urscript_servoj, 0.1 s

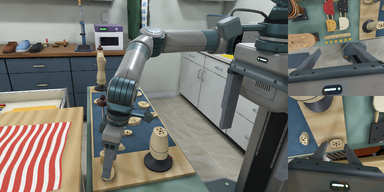R joints 93 -3 -108 65 90 -74 -90, 704 87 56, 16 -6 -99, 36 93 0, 68. L joints 109 64 -84 120 -71 106 -121, 474 353 298, 0 0 -100, 0 -100 0, 128. Torso joints 670. Base. Camera 741 579 509, -25 -88 -40, -96 26 3
servoj([1.6232, -0.0552, -1.8918, 1.1319, 1.5785, -1.2941, -1.5723]) # right
rq_move(119) # right
servoj([1.8972, 1.1120, -1.4629, 2.0865, -1.2411, 1.8420, -2.1127]) # left
rq_move(0) # left
set_torso([0.670])
set_base([0.000, 0.000, 0.0000])

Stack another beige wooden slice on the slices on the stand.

servoj([1.6140, -0.0573, -1.8953, 1.1271, 1.5727, -1.2878, -1.5724]) # right
set_base([0.000, 0.000, 0.0004])
